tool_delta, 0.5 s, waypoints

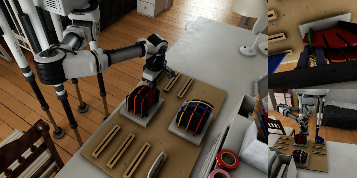R 86 645 608, 1 100 0, -55 0 -84, 15. Base. Camera 773, 0 73 68, 100 -1 0

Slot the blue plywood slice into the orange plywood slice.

R487461420501500448509 B500500500
